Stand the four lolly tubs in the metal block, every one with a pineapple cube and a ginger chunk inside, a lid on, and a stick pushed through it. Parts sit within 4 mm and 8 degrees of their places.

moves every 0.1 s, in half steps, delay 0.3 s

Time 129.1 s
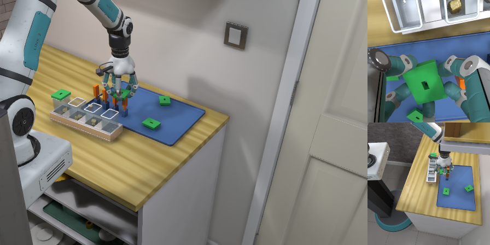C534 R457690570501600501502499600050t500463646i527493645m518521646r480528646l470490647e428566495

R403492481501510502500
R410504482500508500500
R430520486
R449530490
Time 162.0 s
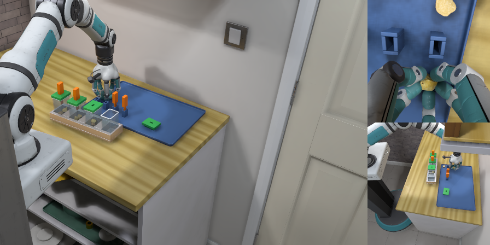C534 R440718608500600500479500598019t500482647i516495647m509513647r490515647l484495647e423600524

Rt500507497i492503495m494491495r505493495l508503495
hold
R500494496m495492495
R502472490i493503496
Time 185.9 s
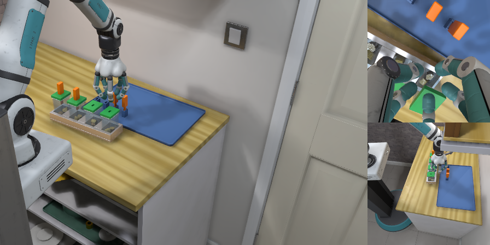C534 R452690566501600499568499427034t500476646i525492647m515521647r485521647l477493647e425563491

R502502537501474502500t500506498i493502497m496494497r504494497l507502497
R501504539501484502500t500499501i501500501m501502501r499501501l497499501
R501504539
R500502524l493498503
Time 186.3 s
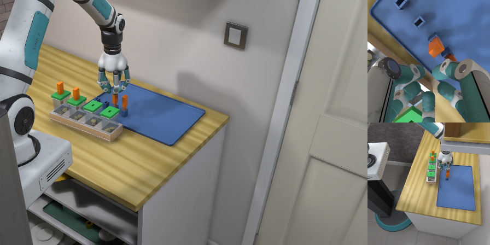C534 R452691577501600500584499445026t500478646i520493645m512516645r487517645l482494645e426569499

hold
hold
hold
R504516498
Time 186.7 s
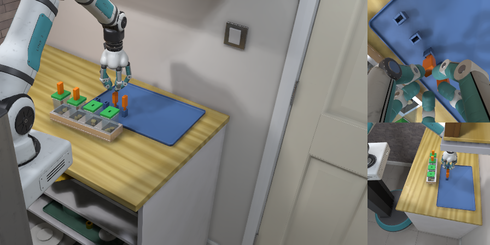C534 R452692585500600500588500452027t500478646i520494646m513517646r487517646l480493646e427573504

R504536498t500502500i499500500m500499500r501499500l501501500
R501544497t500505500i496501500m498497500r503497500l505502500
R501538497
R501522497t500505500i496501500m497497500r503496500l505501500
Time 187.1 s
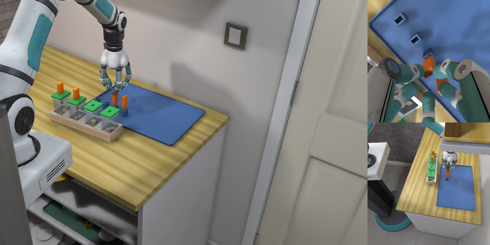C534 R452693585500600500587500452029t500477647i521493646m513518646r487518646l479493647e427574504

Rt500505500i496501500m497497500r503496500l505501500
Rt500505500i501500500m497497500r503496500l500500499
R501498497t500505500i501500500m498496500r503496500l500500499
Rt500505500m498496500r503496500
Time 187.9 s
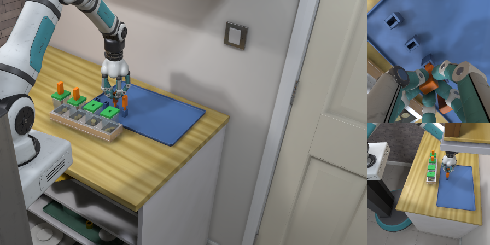C534 R452701585500600500587500451013t500486648i519494647m509513647r492512647l482495647e428577507

R501472497i462511467m479470467r521468466l537511467
R501448497m480470468l537510468
R498432492
R495428485l537509468
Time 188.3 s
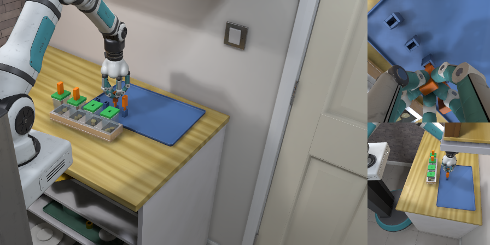C534 R452701585500600500587500451008t500488646i516496645m506510645r494510645l485496645e428577507

R485430467500498500500
R477434449502496499500
R468438431502496499500
R462444418500496500500m481470469r519468467
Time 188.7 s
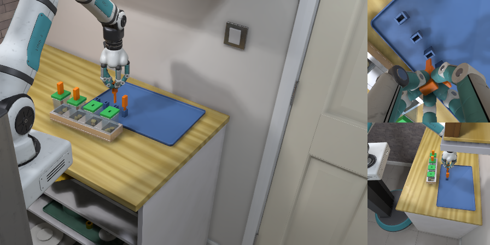C534 R452689584500600500587500451007t500488646i516496645m506510644r494510645l485496645e426571501

R458454414500496500500
R460468417502496499500
R467494429
R476516447
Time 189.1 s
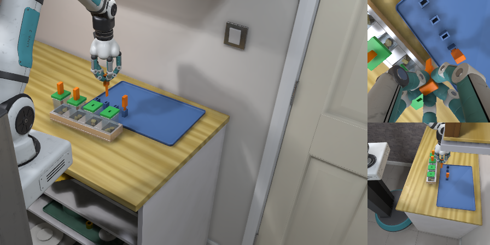C534 R445676571501600502589500454007t500488646i516496645m506510644r494510645l485496645e420560486

R489518472
R498508490
R501500497499500503500t500530476i462509467m482469469l537509468
hold
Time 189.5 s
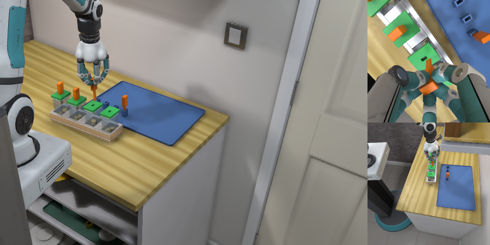C534 R438674556501600503590500456007t500488646i516496645m506510644r494510645l485496645e416553473

hold
R501500497498498501500
hold
R501504497
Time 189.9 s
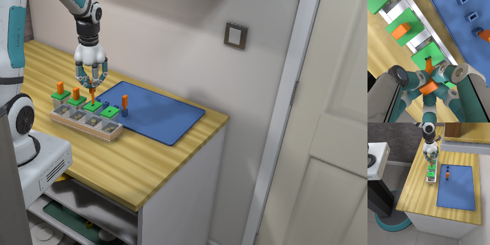C534 R437675556500600502590501456007t500488646i516496645m506510644r494510645l485496645e416553473

R501504497501500502500m483470470r518468468l537508468
R501508497
R501512497
R501522497
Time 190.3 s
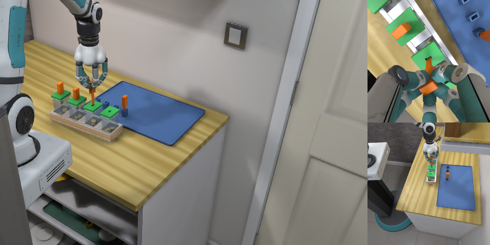C534 R437675556500600501590501456007t500488646i516496645m506510644r494510645l485496645e416554474

R501532497
R500542496
R501548497
R501544497
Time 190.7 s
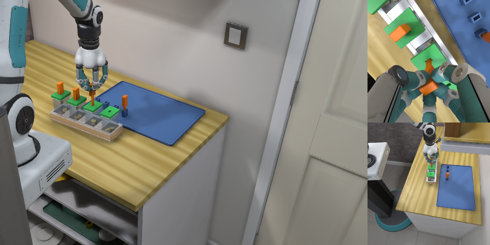C534 R437678556499600502590501456007t500488646i516496645m506510644r494510645l485496645e417554476

R501538497
R501528497i461509467m484470471r517468469l538509467
R500528496t500529477i462511467m480470467r521469465l537511467
R500530496
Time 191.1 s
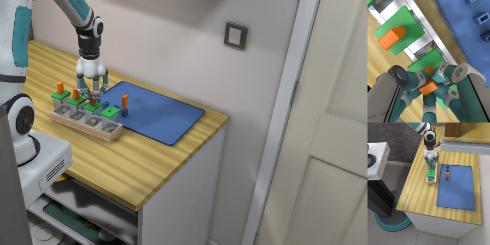C534 R437687556499600501590501456007t500488646i516496645m506510644r494510645l485496645e418557481

hold
hold
R502514495t500523484i470508477m484476477r517475476l530508477
R500502496t500508496i488503494m494491494r506490494l511503494
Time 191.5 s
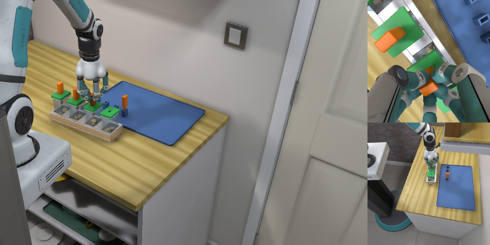C534 R437688556499600503590502456007t500488645i516497645m506510644r495510644l485497644e418557482

R500500496t500499500i499500500m500500501r500500501l501500500
Ri500499500m500501500r500501500l500499500
Rt500500499i500500499r500500499l500500499
Rt500500499i500500499m500500499r500500499l500500499
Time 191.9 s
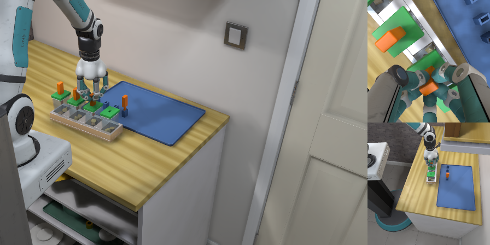C534 R437688556499600502590502456009t500487646i517497645m506511645r495511645l485497645e418557482

R501498497t500498499i502499499m501501499r499501499l498499499
R501492497t500492500i506497500m504505500r495506500l493497500
R501468497t500489500i509495500m506507501r494507500l490495501
R503446497t500495501i503497501m503503502r496503501l496497502
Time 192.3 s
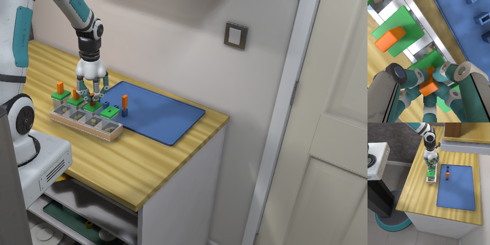C534 R437688556499600502590501456013t500485646i519496646m507512645r493512646l483497645e418557482

R507444501t500498501i501498501m503503501r497502501l498498501
R513458509500498500500i498500501r498501501l501500501
R519482518500490500500m501501500l502500500
R526502523499478498500i498501500
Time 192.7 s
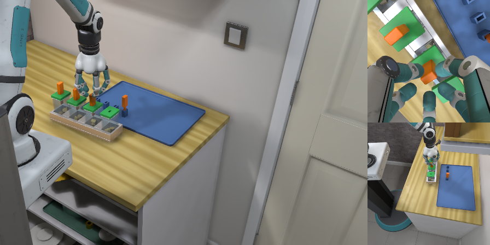C534 R437681556499600502590501456028t500476646i525492646m512517646r488518646l476493646e417555478

R537518532499472498500i498501500
R545526541500468500500
R550532545500466500500
R550532545499466498500
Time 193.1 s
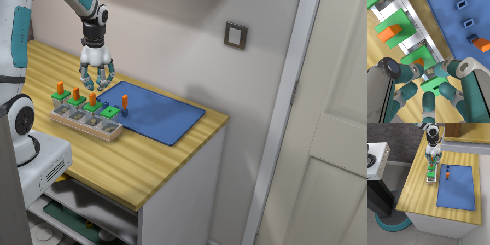C534 R441678560500600501594501466029t500477647i523492646m513518646r487518646l478493646e418556479

R545528541499466498500
R540522534500466500500
R533518529500468500500
R529516524501472497500
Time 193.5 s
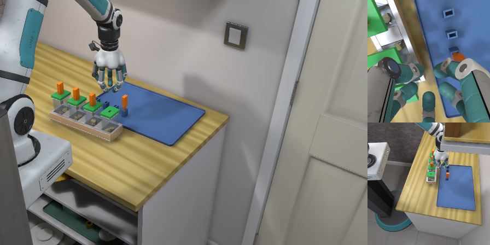C534 R452685570500600500600500490030t500477647i522493646m513518646r487518646l478493646e424562490

R529520524501484497500
R529520524
R518514516
R507502506
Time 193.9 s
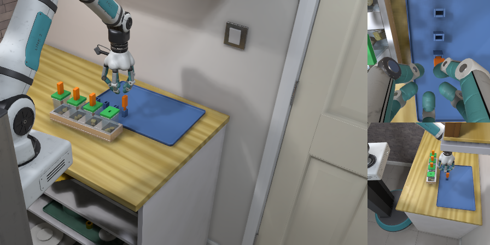C534 R458689577501600500599499512030t500477647i522493646m513518646r487518646l478493646e428568497

hold
hold
R500520496501500502500
R501540497t500502500i499500500m500499500r500499500
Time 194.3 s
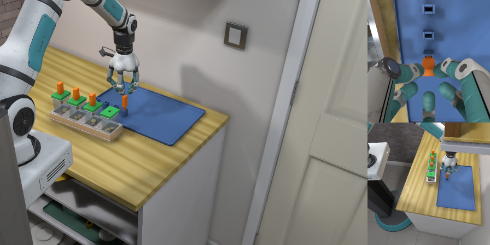C534 R462692580501600500599499513030t500477647i522493646m513518646r487518646l478493646e430572501

R501546497t500505500i496501500m498497500r502497500l504501500
R499538498
R498522496t500505500i495501500m498497500r503497500
Rt500505500i495502500m498496500r503496500l504502500
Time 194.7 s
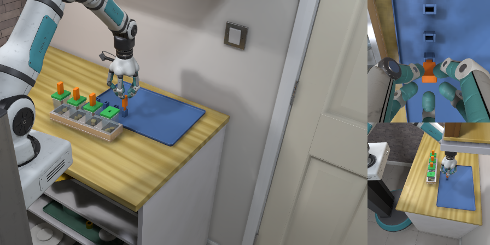C534 R462697580500600500599500513029t500478647i522493646m513518646r487518646l478493646e431574503

R501498497t500505500i495502500m498496500l504502500
Rt500505500i495502500m500500501r503496500l502501500
Rt500501500i495502500m500501500r503496500l499500500
Ri495502499r503496500
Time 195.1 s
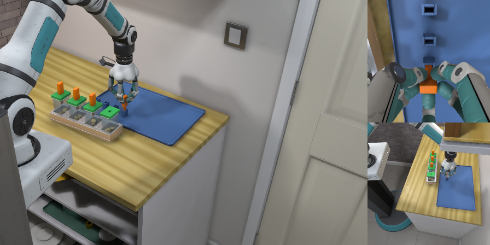C534 R461701580500600500599500513019t500484647i517495647m511515647r490514647l482494647e432576505

Rt500506497i492503496m493491495r505493496l509503496
Rt500519489i477507483m484478484r515480483l526508484
R501494497t500528479i465511468m477468470r522470467l537512470
R501474497t500530477i463513464m475467465r524467462l539513465
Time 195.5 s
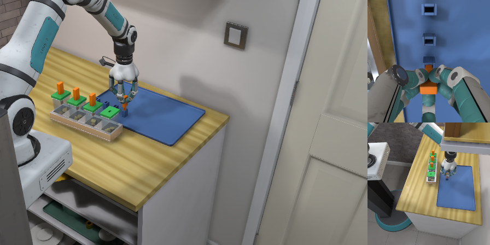C534 R461701580500600500599500513016t500486647i513496647m511516647r491512648l481494647e432576505

R501450497i465513466
R499432494t500528478
R497426484i466514467m474469465
R491428467500498500500
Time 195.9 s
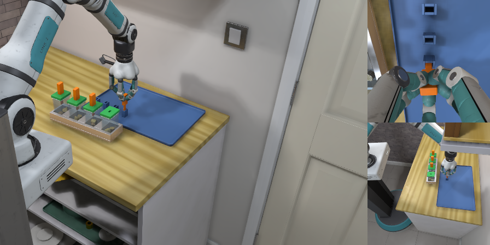C534 R462698580500600500599500513010t500489645i509495645m511512646r493511646l485495646e432575504

R486434447499498498500
R480440428498496496500
R476444414497496497500
R475454408497496497500
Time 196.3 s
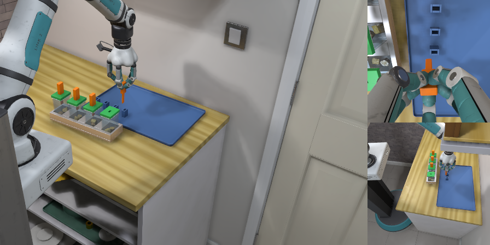C534 R460684575500600500599500514010t500489645i509495645m511512646r493511646l485495646e429568496

R476468410497496497500
R481496425t500527479i467515468m473469465r522467462
R486518445
R493518470
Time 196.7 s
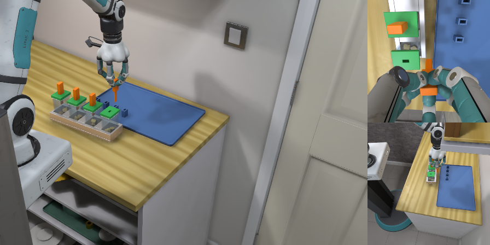C534 R455673558503600499599497516010t500489645i509495645m511512646r493511646l485495646e422557480

hold
hold
hold
R501500497500502500500
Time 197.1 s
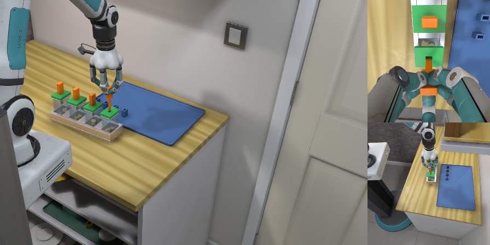C534 R452675548504600498598497517010t500489645i509496645m510512646r492511646l485495646e419553472

R500500500499504498500i468515468m473470465r523466461
R500502500
R499504498
R501508497
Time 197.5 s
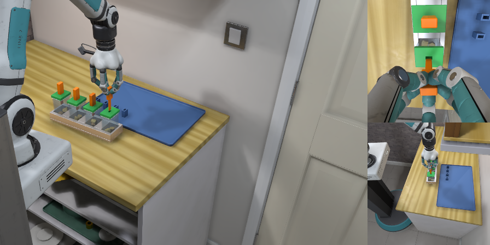C534 R452675548504600498599497516010t500489645i509496645m510512646r492511646l485495646e419553472

R501512497
R501522497
R500532496i468516469m472470464r522466461
R500544496
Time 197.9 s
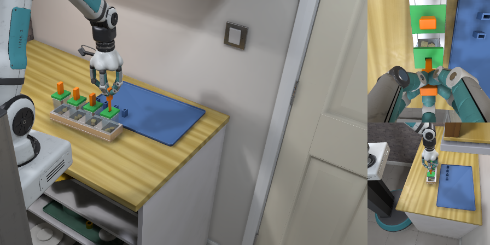C534 R452677549504600497599496515010t500489645i509496645m510512646r492511646l485495646e420554473

R501550497
R501546497
R501540497t500526480i469515470m474469464l538515465
R501530497
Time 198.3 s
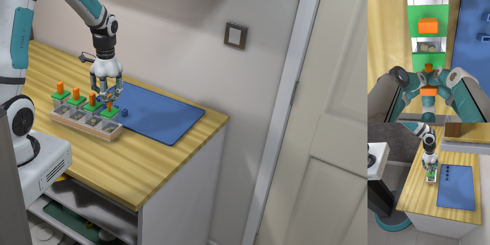C534 R452684548504600497599496515010t500490645i509496645m509513646r492511646l485494646e421555477

R502528495t500527479i466511467m479467466r526469464l537517466
R502528495
hold
hold
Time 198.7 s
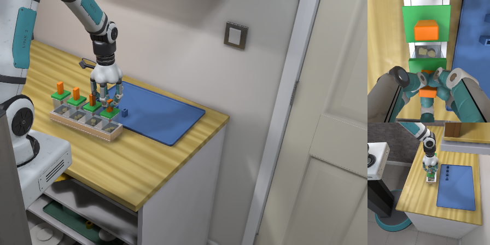C534 R452688549505600498599496516010t500490644i508497644m507514645r490510646l486491645e422557481

R502514495t500514491i481506486m487481486r515482485l521510486
R502502495t500499500i499500500m499500500r500499500l501500500
R502500495i501500500m500501500r500499500l499500500
Rr500500499
Rt500500499i500500499m500500499l500501499
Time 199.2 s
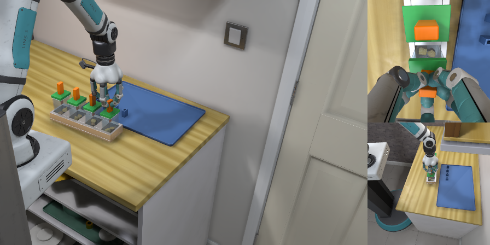C534 R452688549505600498599496515011t500490645i508497644m508514645r490511646l486491646e422557480

R500500496i500500499m500500499r500500499
Rt500495499i504498499m502503499r498503499l496500499
R501492497t500490501i508497501m505506500r497506500l492500500
R501468497t500488501i509497502m507507501r498507500l490501500
R501442497t500493502m504503501r499504501l495502501
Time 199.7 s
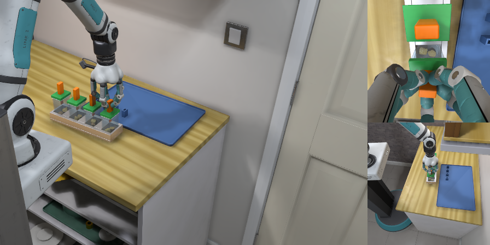C534 R452688549504600497599496515016t500487645i511497645m509516645r488513646l484490646e422557480

R500430496t500498501i505499501m501500501r500502501l499502501
R497430488t500497501i506498501m502501501r498503501l498500501
R485434463t500493500i509497500m504504500r496506500l495499500
R473442433t500490500i511496500m506507500r495508500l491498500
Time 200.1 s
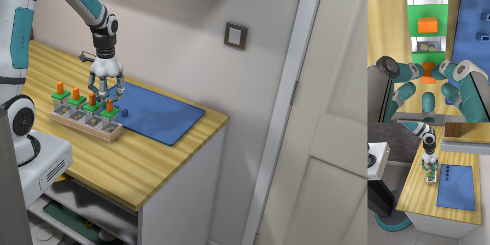C534 R452680548504600498599496515033t500476646i520494646m515521646r486519646l475491646e421555476

R468456422t500489500i512496500m507509500r494509500l489497500
R473472433t500490500i511496500m506509500r494509500l490497500
R484488461m504506500
hold
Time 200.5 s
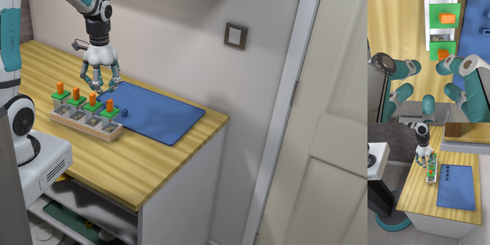C534 R448667539504600498599496515046t500469646i529491646m519525646r482524647l470490646e415550463

R502500499
hold
hold
hold
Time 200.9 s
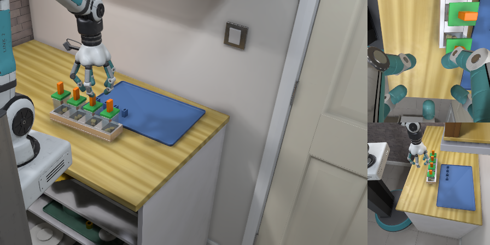C534 R445665532504600498599496515063t500461646i538487646m523532646r477532647l462488646e411549453

hold
hold
hold
hold
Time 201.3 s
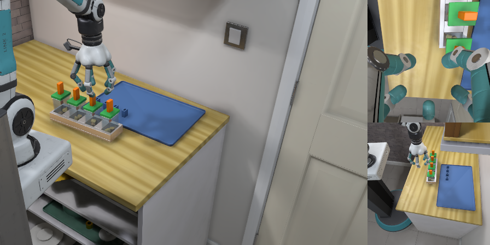C534 R445665532504600497599496515063t500460646i538487646m524532646r477532647l462488646e411549453

hold
hold
hold
hold
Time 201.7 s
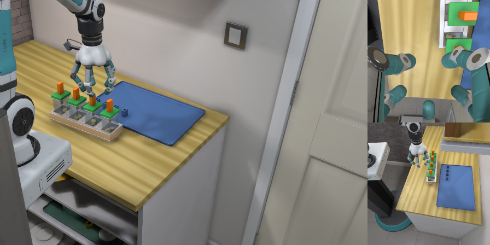C534 R445665532504600497599496515063t500460646i538487646m524532646r477532647l462488646e411549453

done
